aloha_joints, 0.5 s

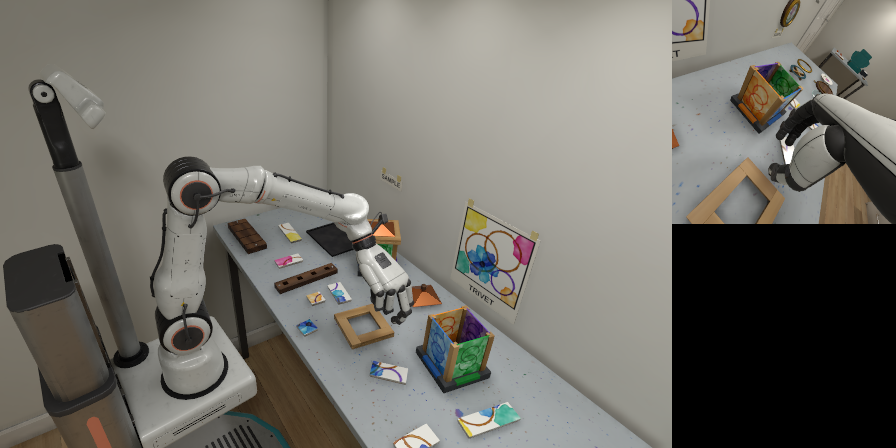R joints 10 6 112 -63 70 80, 547 -213 131, 3 -2 -100, 6 -100 2, 46, tips 21 33 177, 34 100 178, 9 100 178, -14 57 94, -30 55 85. Torso joints 406. Base. Camera -94 -799 903, 53 68 -51, 80 -60 2
[0.171, 0.101, 1.950, -1.099, 1.222, 1.396, 0.34, 0.021, 0.033, 0.177, 0.034, 0.100, 0.178, 0.009, 0.100, 0.178, -0.014, 0.057, 0.094, -0.030, 0.055, 0.085, 0.406, 0.000, 0.000, 0.000]

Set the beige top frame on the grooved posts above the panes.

[0.098, 0.236, 1.966, -1.095, 1.371, 1.698, 0.34, 0.021, 0.033, 0.177, 0.034, 0.100, 0.178, 0.009, 0.100, 0.178, -0.014, 0.057, 0.094, -0.030, 0.056, 0.084, 0.406, 0.000, 0.000, 0.000]
